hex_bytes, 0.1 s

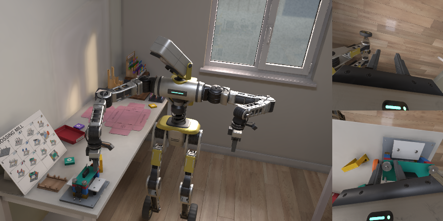R -309 961 1243, 0 100 -1, 9 -1 -100, 33. L 413 843 1316, -1 100 1, -24 0 -97, 40. Base. Camera 1072, 3 44 90, 100 -6 0

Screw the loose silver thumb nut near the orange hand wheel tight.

8068027F57F67FF564B40800800800800800800A22800800800
